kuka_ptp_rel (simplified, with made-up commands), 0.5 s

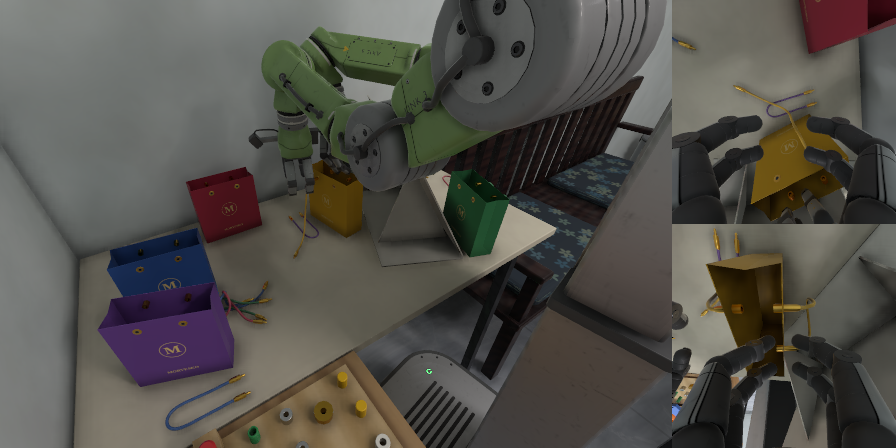R joints -23 -4 64 34 130 145 -123, 428 -17 161, -31 0 -95, 1 -100 0, 18, tips 18 -17 147, 18 17 147, -18 17 147, -18 -16 147. L joints -12 -26 63 66 142 118 -56, 461 107 145, 11 -6 -99, 87 -48 12, 43, tips 19 30 131, 18 -29 130, -18 -30 131, -18 30 131. Torso joints 823. Base. Camera -81 477 509, 60 -54 -59, -67 -74 -2

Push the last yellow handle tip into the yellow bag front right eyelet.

R: PTP_REL {A1 -0.50, A2 -1.35, A3 -2.35, A4 2.56, A5 2.07, A6 -2.59, A7 2.36}
R: GRIP(17.3)
L: PTP_REL {A1 7.57, A2 -2.76, A3 2.21, A4 -6.96, A5 2.61, A6 -3.56, A7 -51.48}
L: GRIP(43.4)
